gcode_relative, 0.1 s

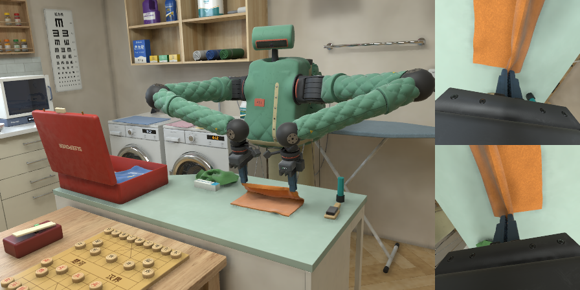R 669 167 882, -17 0 -99, 99 2 -17, 3. L 665 374 882, -17 0 -99, -99 -2 17, 3. Base. Camera 1869 916 1375, -79 -57 -24, -58 82 -5

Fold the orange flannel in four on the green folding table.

T1 G91 G1 X6.5 Y0.3 Z-5.6 A0.0 B0.5 C0.2 S1.6
T2 G91 G1 X6.1 Y0.6 Z-5.6 A-0.2 B0.4 C-0.1 S0.0
